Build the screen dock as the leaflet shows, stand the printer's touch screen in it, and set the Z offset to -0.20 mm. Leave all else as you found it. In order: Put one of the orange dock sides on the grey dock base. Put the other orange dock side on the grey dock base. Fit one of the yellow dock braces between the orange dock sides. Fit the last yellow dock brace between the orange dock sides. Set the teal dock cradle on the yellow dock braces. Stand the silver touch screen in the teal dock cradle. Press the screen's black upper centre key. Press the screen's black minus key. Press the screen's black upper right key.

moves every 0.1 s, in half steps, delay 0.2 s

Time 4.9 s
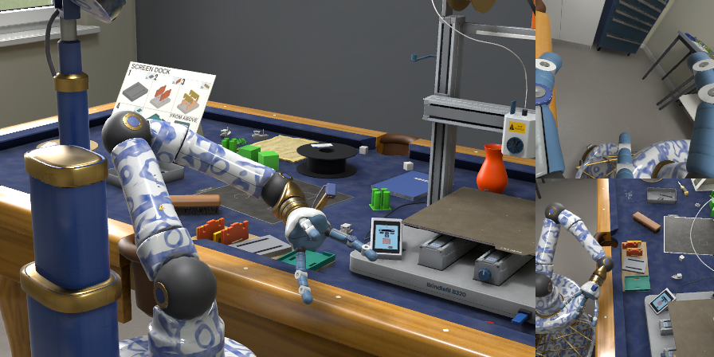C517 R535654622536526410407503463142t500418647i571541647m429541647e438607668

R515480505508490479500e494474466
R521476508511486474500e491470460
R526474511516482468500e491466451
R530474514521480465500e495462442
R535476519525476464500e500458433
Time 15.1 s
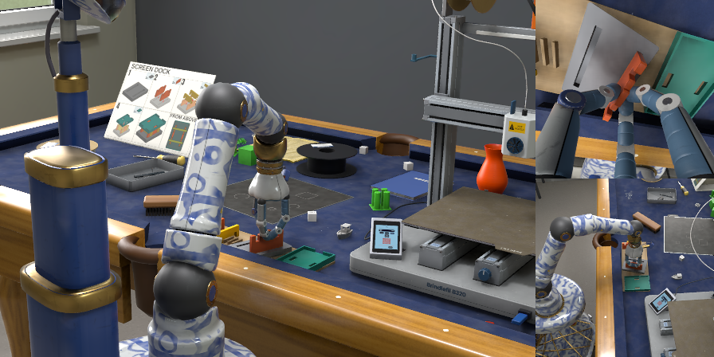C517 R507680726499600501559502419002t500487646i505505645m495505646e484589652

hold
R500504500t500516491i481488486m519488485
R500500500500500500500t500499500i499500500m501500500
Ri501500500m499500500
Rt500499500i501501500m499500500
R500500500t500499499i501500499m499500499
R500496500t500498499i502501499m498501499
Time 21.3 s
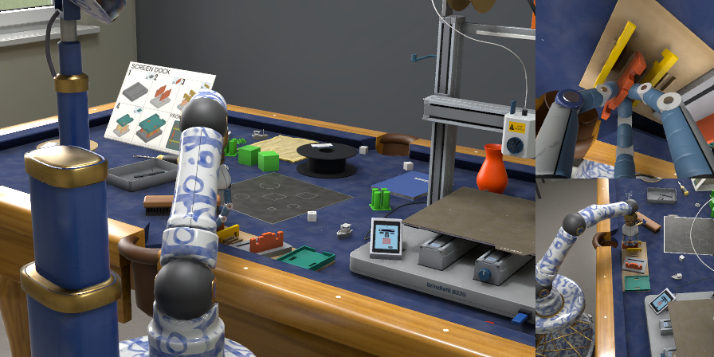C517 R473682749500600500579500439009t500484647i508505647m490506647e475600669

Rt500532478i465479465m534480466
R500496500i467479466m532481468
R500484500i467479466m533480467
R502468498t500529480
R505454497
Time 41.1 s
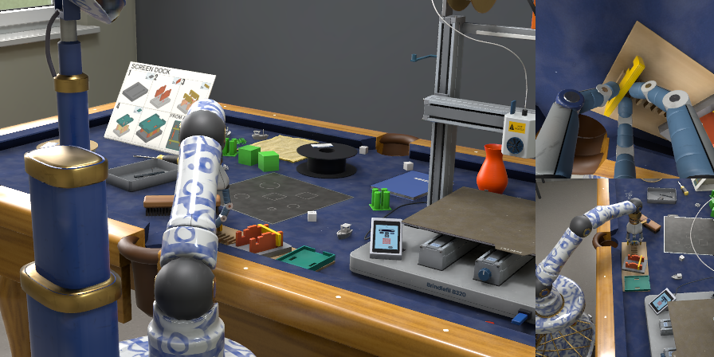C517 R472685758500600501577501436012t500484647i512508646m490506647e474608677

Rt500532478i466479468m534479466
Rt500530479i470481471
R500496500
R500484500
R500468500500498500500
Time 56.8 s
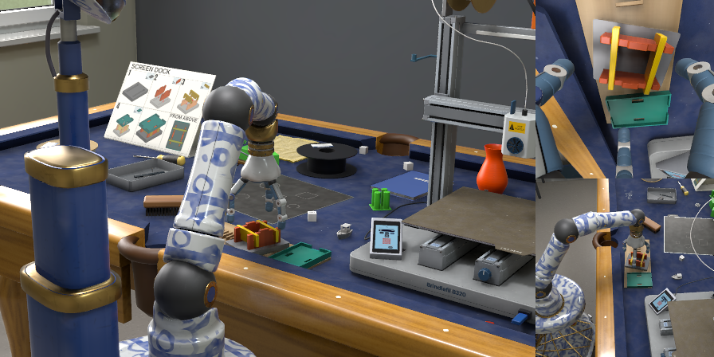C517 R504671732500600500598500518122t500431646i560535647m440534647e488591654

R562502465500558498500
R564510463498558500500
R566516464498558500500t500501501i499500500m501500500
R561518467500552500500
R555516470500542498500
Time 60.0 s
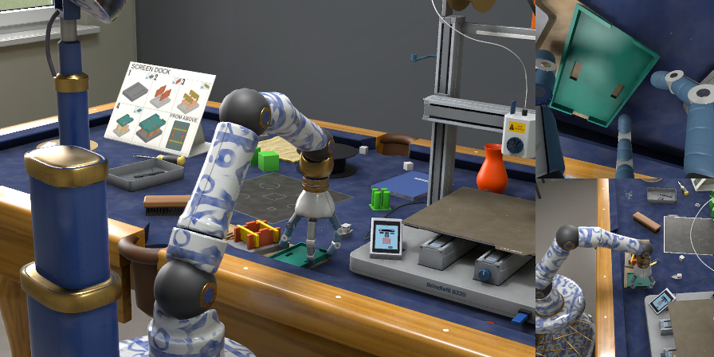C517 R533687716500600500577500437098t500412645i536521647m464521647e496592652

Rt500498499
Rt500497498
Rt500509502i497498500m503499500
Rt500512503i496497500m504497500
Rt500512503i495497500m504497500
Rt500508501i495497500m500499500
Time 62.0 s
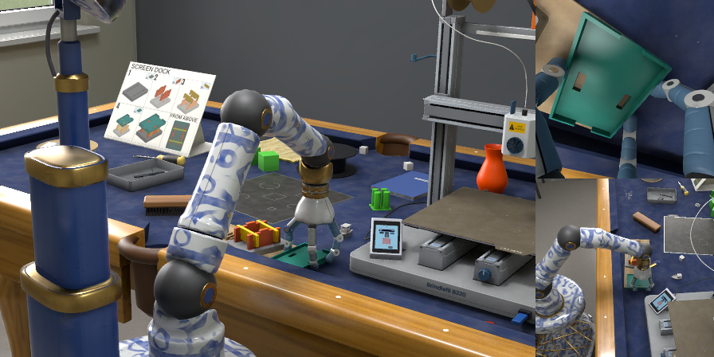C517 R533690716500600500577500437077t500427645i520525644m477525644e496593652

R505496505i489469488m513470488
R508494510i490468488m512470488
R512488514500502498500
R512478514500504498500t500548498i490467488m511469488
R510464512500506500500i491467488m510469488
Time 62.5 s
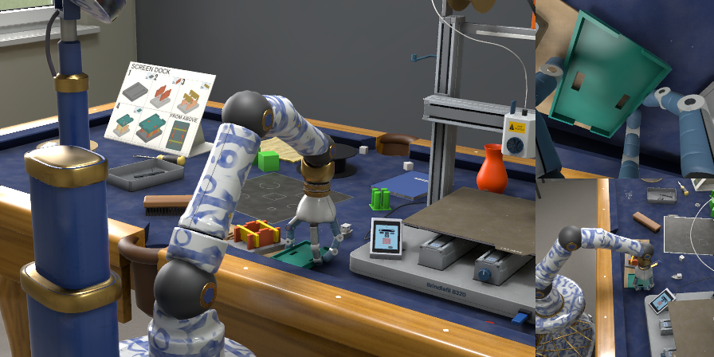C517 R534689718500600500577500436070t500426644i512523642m484523642e497593653

R505452505500508500500
R498444502500512500500i493466488m509468489
R476446499500518500500m508468489
R453454501500520500500i494466488m507468489
R432472503500520500500i495466489m506468489
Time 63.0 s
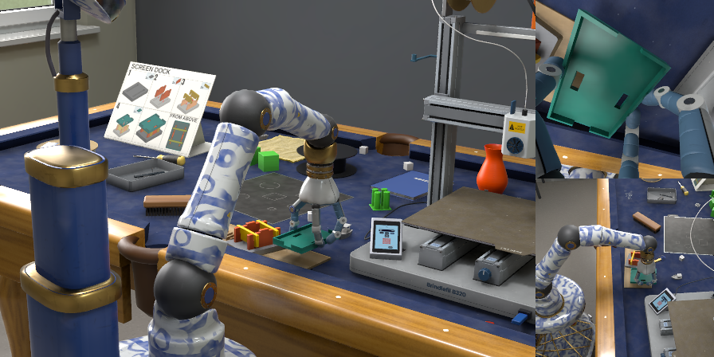C517 R535678720501600500572500430069t500424644i512522642m484522643e496593653

R426490506500518500500
R432500505500516500500t500549498i497465489m505467489
R447500502500512502500i498465490m504467490
R471498501500506502500
hold
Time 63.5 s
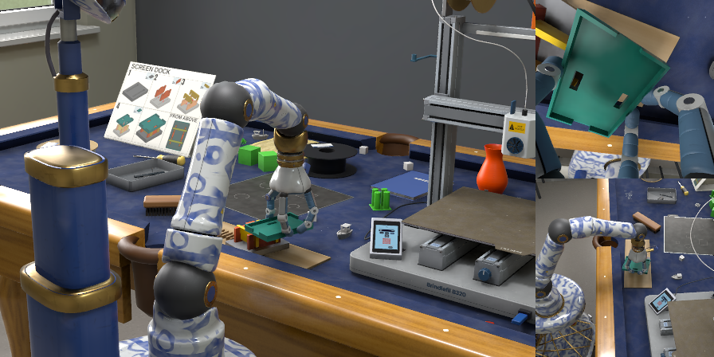C517 R518674721501600500559500419069t500423643i512521642m483521643e487588649

hold
hold
R491500515498500502500
R482502529496498501500
R476504540496498501500
R476502540498498502500
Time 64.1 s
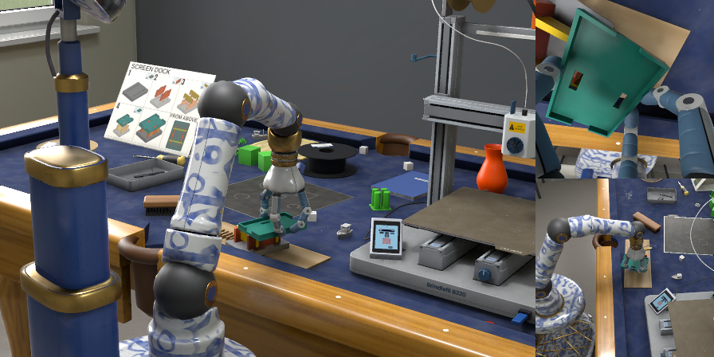C517 R515674722500600500558500418069t500423643i512521643m483521643e486588649

R477502536498498502500
R480502531498498502500t500549499i499466490m505467489
R485504526498498502500
R488508518
R492510511
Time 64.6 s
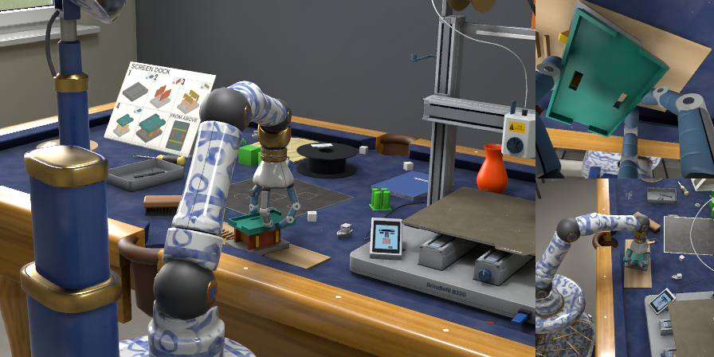C517 R509675732499600496559497420069t500423643i512521643m483521643e486593658

R495508505
R498506502502500500500
R497504504
R497504506
R497502506
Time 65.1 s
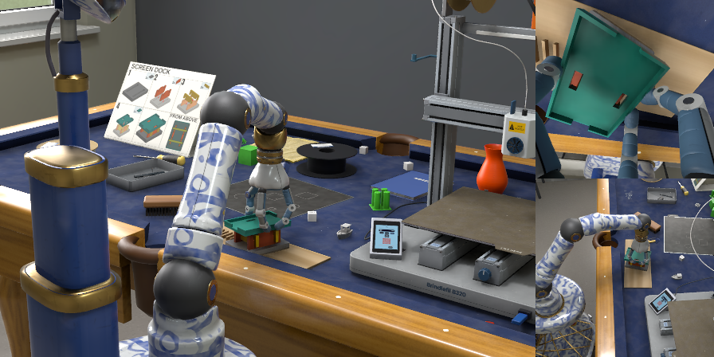C517 R507677734499600496560497420069t500423643i512521642m483521643e486595661

R498500502
R500502500
R500506498
R500514498
R500522498
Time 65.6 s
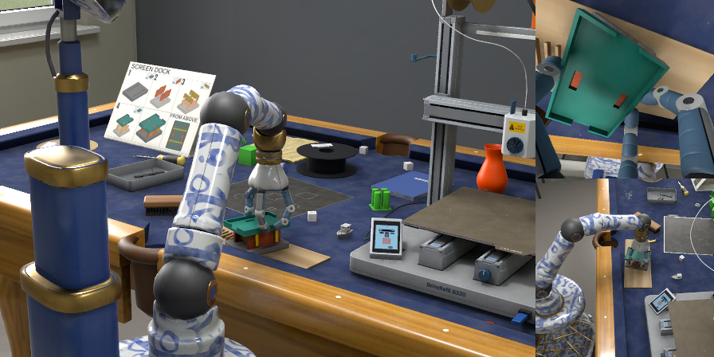C517 R506678735499600496560498420069t500423643i512521643m483520643e486596661

R500526498
R500526498t500552499i481475483m521477484
R500524500
hold
hold
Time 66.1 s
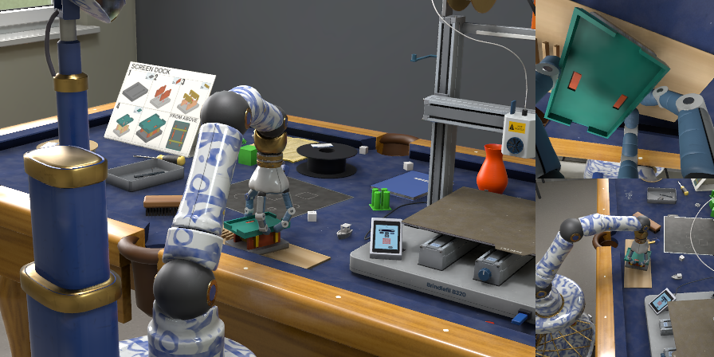C517 R506679735498600498560500420068t500423643i511521641m485521642e486595661

hold
R500514500t500526504i490488494m510490495
R500508500t500499500i500500501m500500501
R500506500i501500501m499500501
R500502500t500498499i502500500m498500500
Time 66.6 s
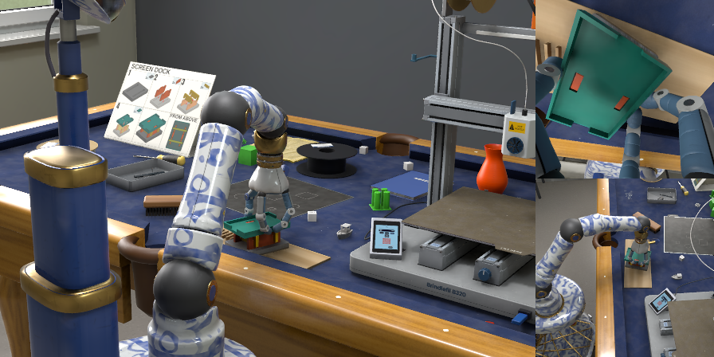C517 R506679735497600498560500420069t500424643i509523640m487523641e486595661

R500500500t500499500i503500500m497500500
Rt500498500i503500500m497500500
R500498500t500499502i518503504m483506503
R500494500t500499503i537507505m466509504
R500478500t500497503i552515502m458512503
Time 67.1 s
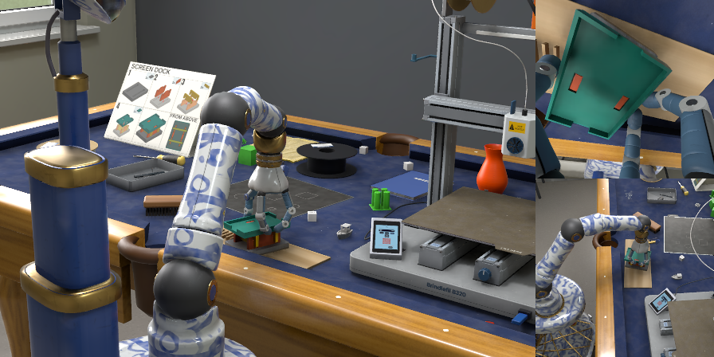C517 R506679735498600496560498420075t500420642i511525641m484524642e486596661

R502460498500496500500t500498503i541511501m466509502
R509450494506482501500i526509500m476508500
R517452487511462504500t500500501i515506501m483506500
R526464479519444510500i508504501
R533478474522432510500t500501500
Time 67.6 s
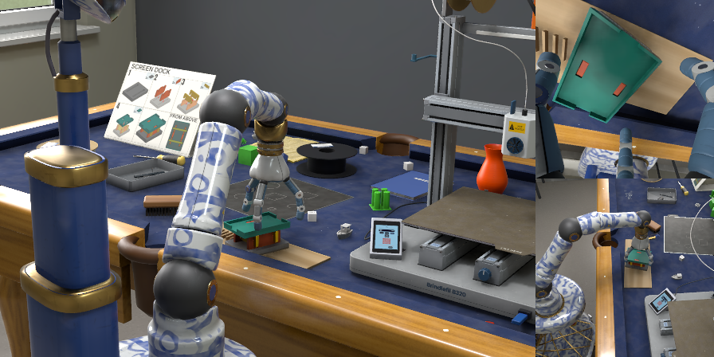C517 R508670735498600499567500426138t500417646i565538646m437538647e486594659

R536486472525428507500
R535488474526426503500
R535488474529426499500
R536490472529426495500
R536492472532426490500
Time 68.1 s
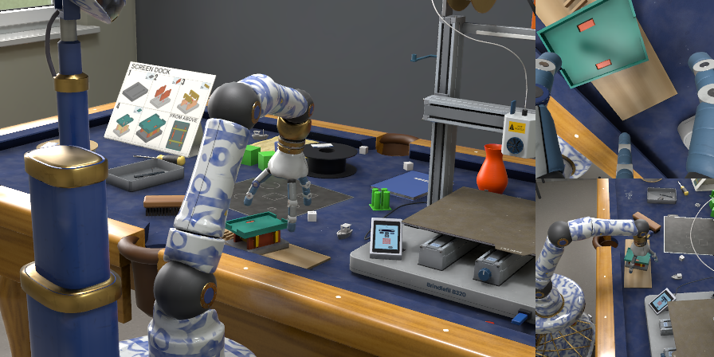C517 R516665729489598516597514481142t500418646i571542647m429541646e491588647

R536492472533428486500
R536492472532430480500
R536494472531432475500
R536496472532434471500
R536498472533434468500
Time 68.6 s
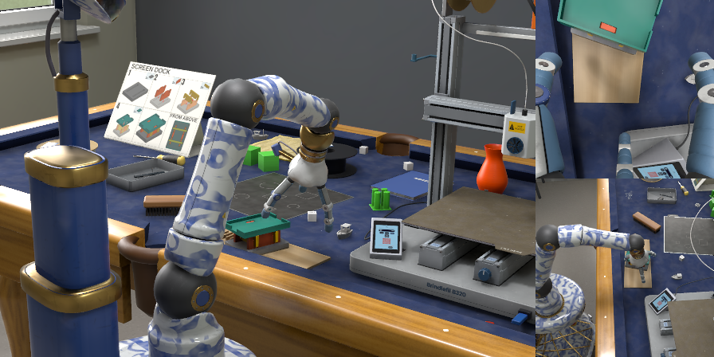C517 R526663722485593535588497547142t500418646i571542647m429541646e492584635

R535498474529436463500
R535500474526438458500
R536500472525440454500
R534500472525442452500
R533502474522442447500
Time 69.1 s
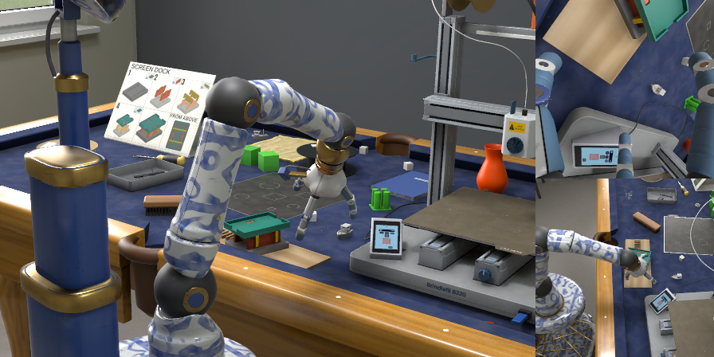C517 R536662715490585551542457580142t500418646i571542647m429541646e491582626

R535504474517444444500
R535506474513446441500
R533506474511448441500
R533506474508450438500
R535508474504450438500
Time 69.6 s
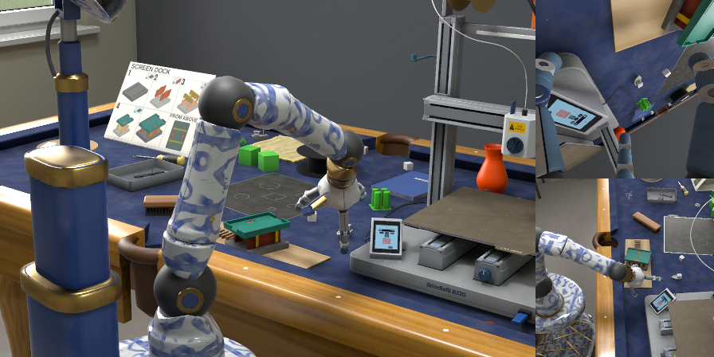C517 R545663708502578563473440575142t500418646i571542647m429541646e488580621

R533510476498452436500
R531510475495454438500
R528508479494460444500
R524508482494468454500
R517506487496476467500e506500489
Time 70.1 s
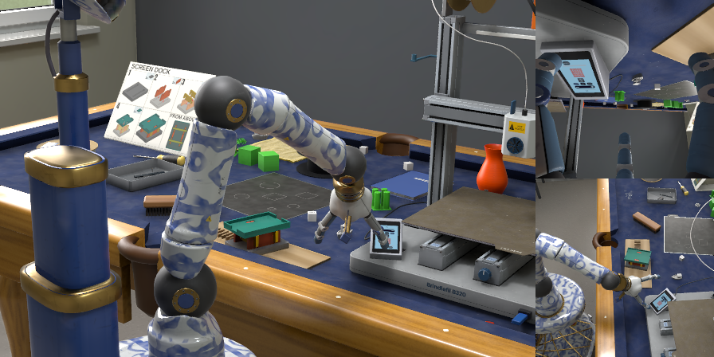C517 R555665702516573567418472550142t500418646i571542647m429541646e487580618

R512504490498484477500
R507502495498492487500
hold
hold
hold
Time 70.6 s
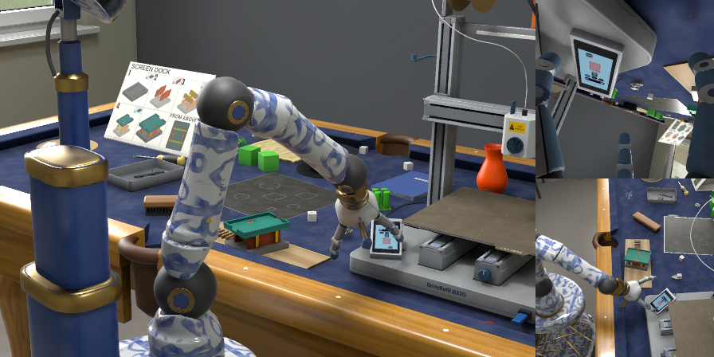C517 R558666699521571567407493537142t500418646i571542647m429541646e488580617

Rt500494497i498499499m503498499
Rt500494498i491494503m512493504
Rt500495498i479488506m521488506
Ri479488505m521488504
Ri479488504m521488503
Ri479488501m521488501
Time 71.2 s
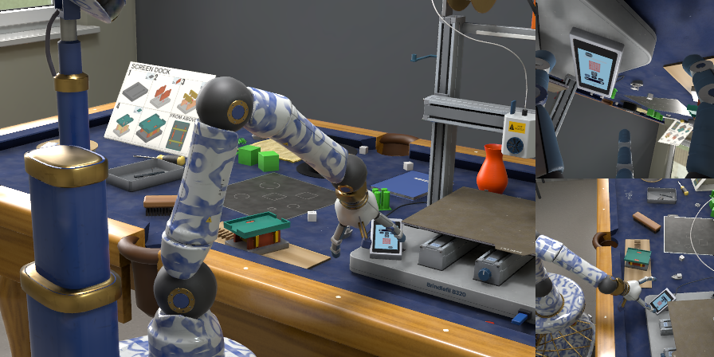C517 R558666699522571567407493537139t500413644i564537649m438535649e487580617

Ri479488500m521488499
Ri479488498m521488497
Ri480488496m518490496
Ri482489496m513492496
Rt500498500i484491496
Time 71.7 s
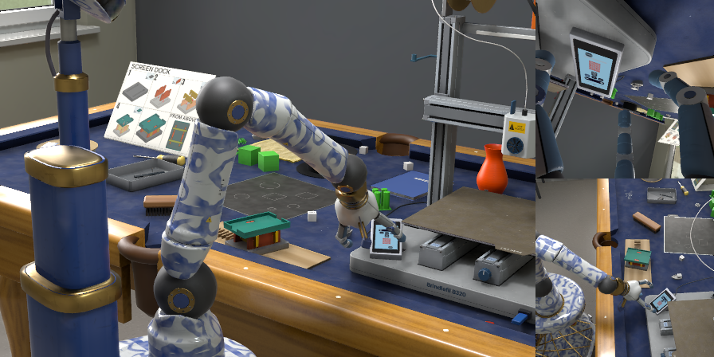C517 R558666699522571567407493537090t500412644i532519652m470517651e487580617

Rt500497499
R502502502t500497499m502499499
R506512511
R510524522
R515530529
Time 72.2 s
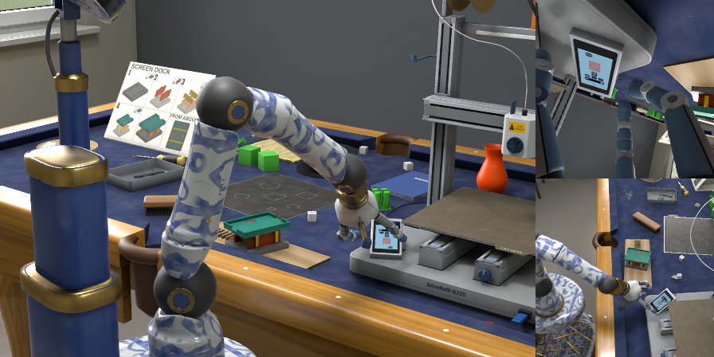C517 R558666699522571567407493537066t500410643i511507647m483510647e488580617

R514530533
R514526533e549518499
R512520531e545518496
R511516527e539516497
R510512524e533514500
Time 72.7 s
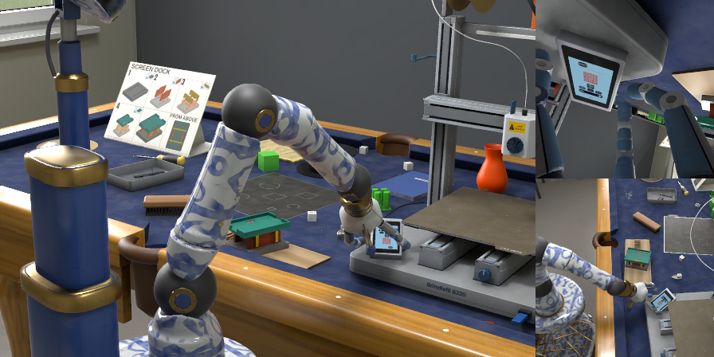C517 R562674707521571567407493537066t500409643i510506647m483509647e499584618

R508508514e520508500
Re506502499
hold
hold
Rt500514504i495497500m505497500
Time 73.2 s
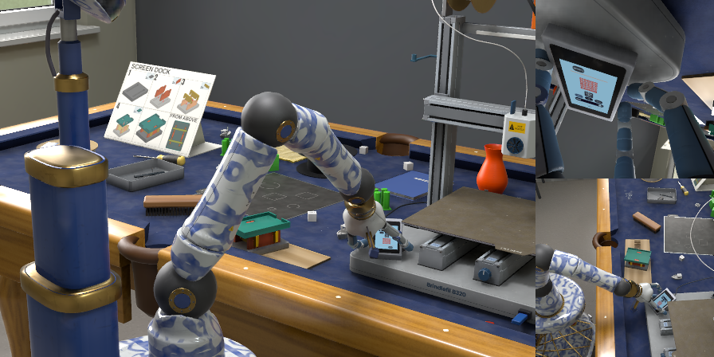C517 R564676712521571567407493537066t500409643i510506647m483509647e506586618

hold
Rt500512503i495497500
Ri499499499m506496499
Rm506495499
Rm507495499
Rm507494498
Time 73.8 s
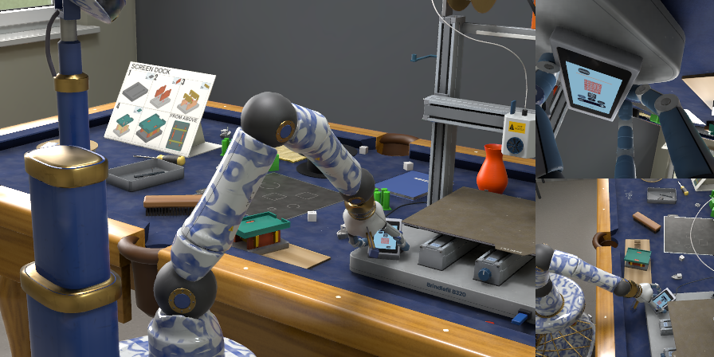C517 R564676712522571568407493537055t500418645i507505648m486509648e506586618

Rm507494498
Rt500510502i498497499m504495498
Rt500530502i484489489m517487488
Rt500544501i471482475m529480474
Rt500551497i464476461m537474460
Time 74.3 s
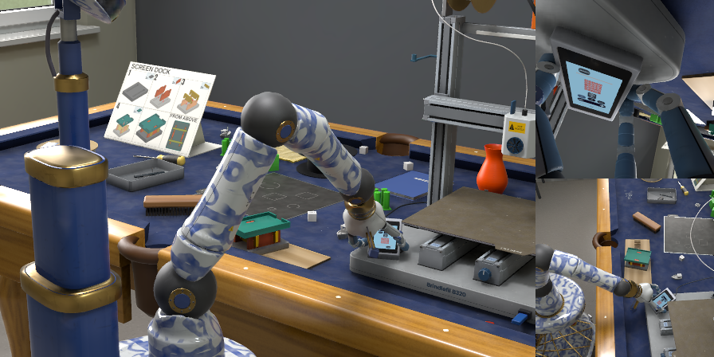C517 R564676712522571568407493537051t500420645i507506647m491508649e506586618

Rt500546498i465473461e505502493
Rt500543498i467472462e516508479
R500500500i467472463e524510472
R500500498e524512470
Re524512472
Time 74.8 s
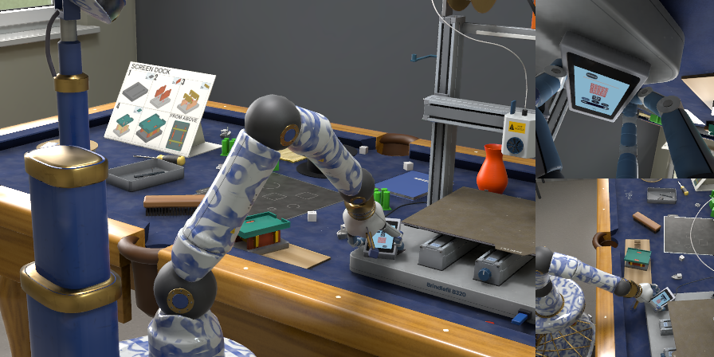C517 R564676712521571568407493537046t500430645i504509647m494511647e508587616

Re521514475
R500500500498500500500e521514477
Re521514477
R500500498e520514479
R502502498e520514479
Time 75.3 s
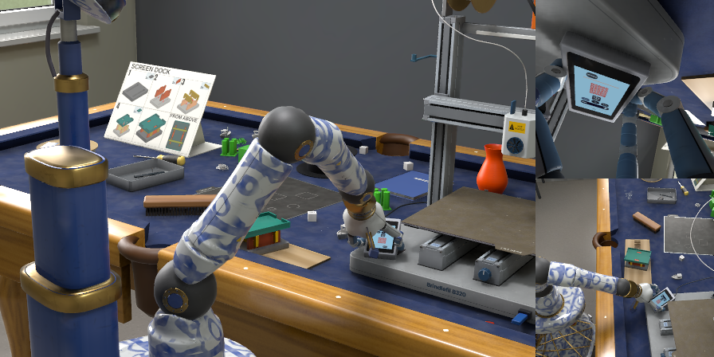C517 R564676712521571568407493537046t500430645i504509647m494511647e514591609

Re522516480
Rm534472463e523520476
R502500498500502498500e525522474
Re530528473
Re534534470
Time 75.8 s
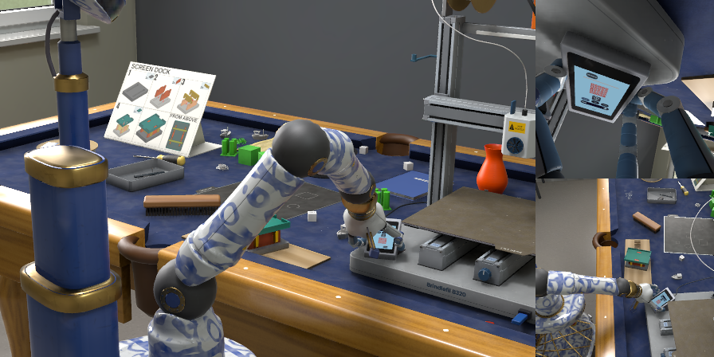C517 R564676712521570568407492537046t500430645i504510647m494511647e520595603

Re541546467
R500496498e539546467
R491488492e515524472
R478474488500502498500e485490483
R460462486500506498500t500541498m535472462e455460491
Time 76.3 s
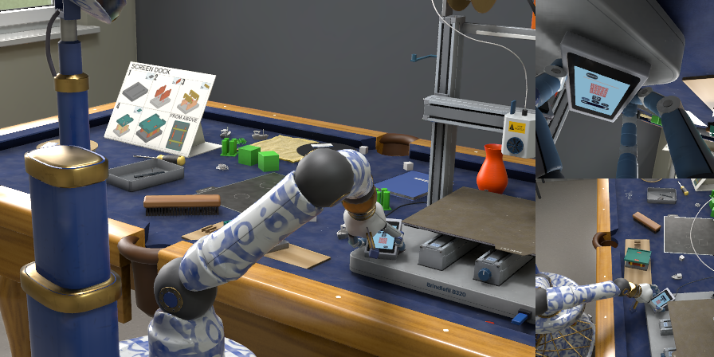C517 R563676711521570568407492537046t500430645i504509647m494511647e529605595

R445456488500512500500e428438503
R428458492500520500500e396418523
R416464502500526500500e362406549
R403476516500532498500e330410582
R396488525500538498500e328434594
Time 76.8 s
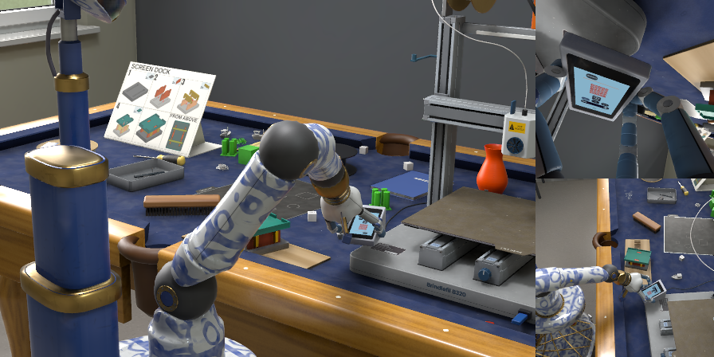C517 R550666708529570565412493548046t500430645i504509647m494511647e514593594

R393500529498542500500e374466576
R395502529500542502500e433488554
R396494531502540500500e460496547
R398490532502538498500e453500554
R411490528500534500500
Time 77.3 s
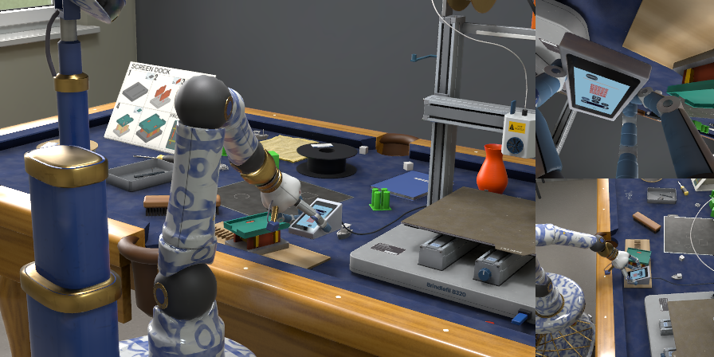C517 R523664714550571550434493575046t500430645i504509647m494511647e479578613

R429492521500526500500
R448494515502518500500
R468496510502512500500
R485496505
hold
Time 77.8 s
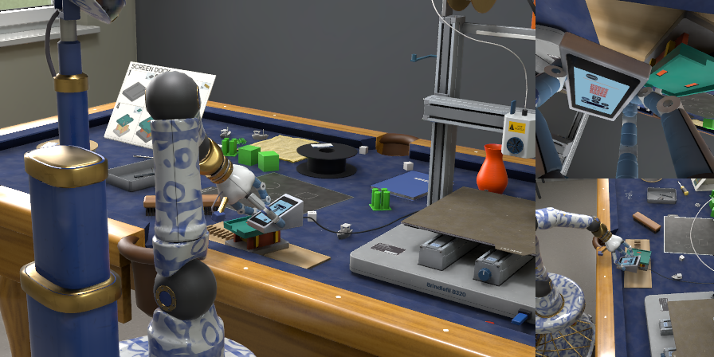C517 R504663719561570536455493589046t500430645i504509647m494511647e465579625

hold
hold
R494502519
R486506540500498498500
R481508559502496498500
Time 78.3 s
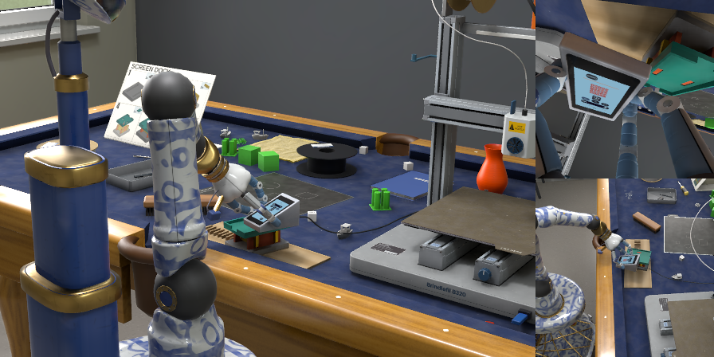C517 R503663720561570536457492590046t500430645i504509647m494511647e463579626

R479508565502494498500e435526555
R476508571502494498500e434532557
R474510570505494497500e449534555
R481516557
R488520542
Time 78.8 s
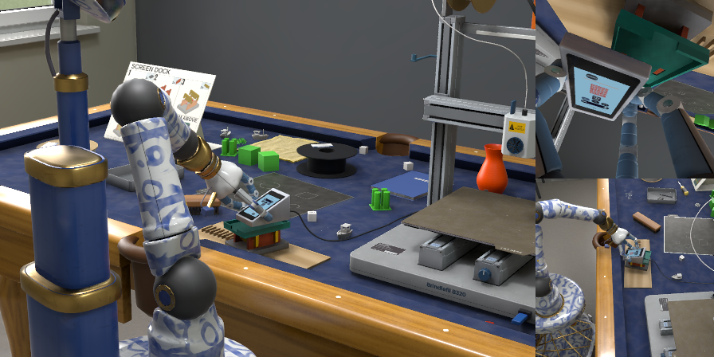C517 R497665737561569539453492588046t500430645i504509647m494511647e448585639

R491522527e474522528
R495522513e474520518
R497520506
R500516500t501542498
R500508498
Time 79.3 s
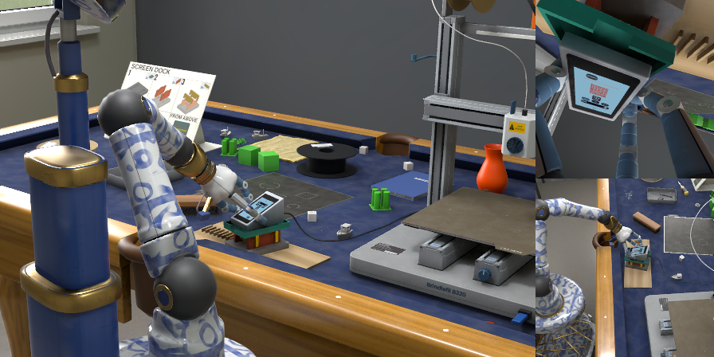C517 R494671745561568541452491587046t500430645i504509647m494511647e440592649

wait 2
Rt501521502i481485485m521484485
R500502500t500501500i499500500m501500500
Rt500499500i501500500m499500500
Rt500499500i502500500m499500500
Rt500499500i502500499m499500499
R500496500t500499500i502500499m499500499
R500486498502500500500t500497501i513503500m489502499
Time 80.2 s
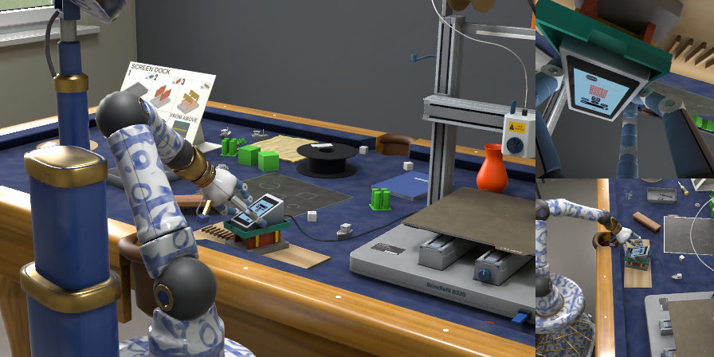C517 R494672745561568541452491587052t500427644i505512647m491514649e439593649

R498472498t500495502i525509499m477508498
R496458497504502503500t500492501i533512499m468514497
R495452503504504503500t500493501i533515499m463515497
R492456523504502501500t500497501i532515500m468514499
R488464541504502501500t500499501i526514500m475511500
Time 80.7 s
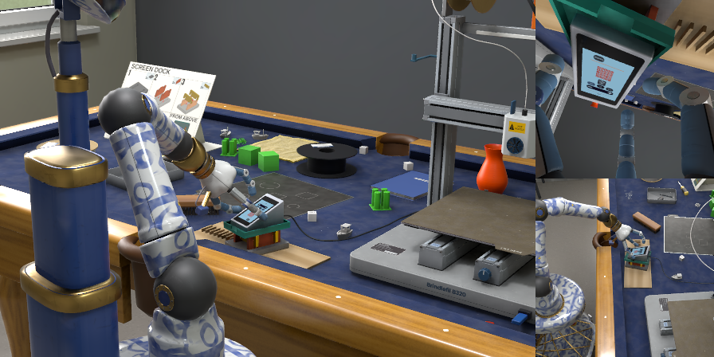C517 R494666745561568542453489587087t500420645i531520646m469522646e441591647

R489476549504502501500i522512500m481510501e488520532
R491486547504502501500i518510500m484509501e485524534
R493492539e489520528
R495494526502500500500m495503500e492514519
R497496514t500501500e494508509
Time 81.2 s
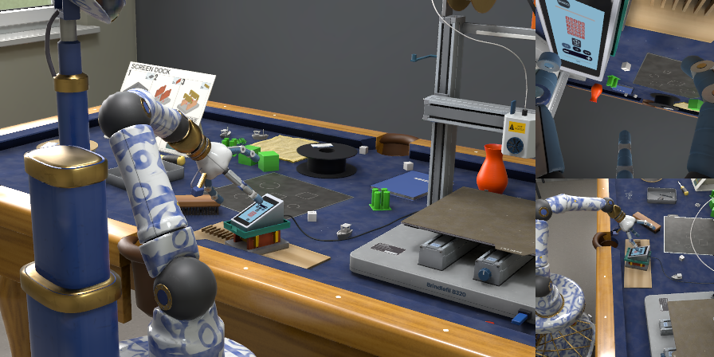C517 R491659755561567542455486588142t500417646i568539647m432540647e440594651

Re497504504
hold
hold
R502508502502500502500
R503516507
R503520507
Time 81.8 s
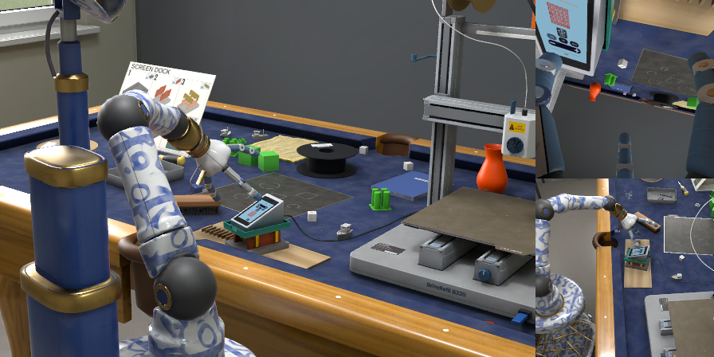C517 R490658758561567543455485588142t500418647i571541647m429541647e438596654

R501518506
R501514504
R501510504
R502506502
hold
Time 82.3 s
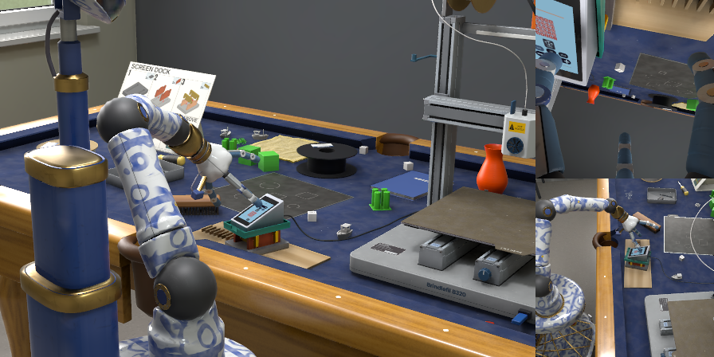C517 R491662760560567543455484588142t500418647i571541647m429541647e438598656

hold
R501494496
R503486493
R514484488
R523490488
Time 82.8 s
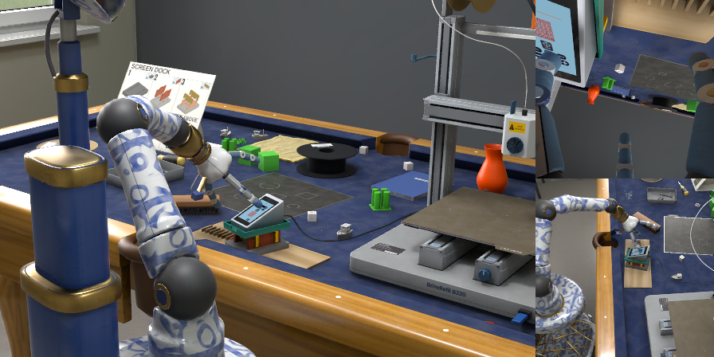C517 R491663760561567542455485588142t500418646i571541647m429541647e438598657

R518498493
R506506499
R501512504
R499512504
R500506502
